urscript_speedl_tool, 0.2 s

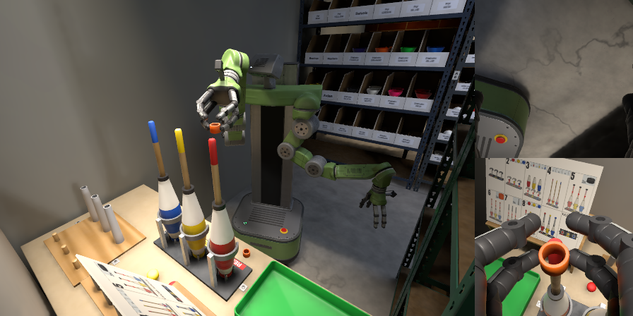R -68 186 579, -22 44 -87, -97 -1 24, 20, tips 18 -18 147, 18 18 147, -18 19 147, -18 -20 147. L 636 828 932, 0 100 0, 1 0 -100, 126, tips 18 74 147, 18 -74 147, -18 -74 147, -18 74 147. Base. Camera 1341, -2 45 89, 100 5 0

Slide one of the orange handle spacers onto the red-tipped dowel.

speedl(in_tool([0.033, 0.003, 0.075, 0.00, 0.00, 0.00]), a=5) # right
rq_move(214) # right
set_thumb([0.000, 0.000, 0.000]) # right
set_index([0.000, 0.000, 0.000]) # right
set_middle([0.000, 0.000, 0.000]) # right
set_ring([0.000, 0.007, -0.005]) # right
speedl(in_tool([0.000, 0.000, 0.000, 0.00, 0.00, 0.00]), a=5) # left
rq_move(0) # left
set_thumb([0.000, 0.000, 0.000]) # left
set_index([0.000, 0.000, 0.000]) # left
set_middle([0.000, 0.000, 0.000]) # left
set_ring([0.000, 0.000, 0.000]) # left
set_base([0.000, 0.000, 0.00])
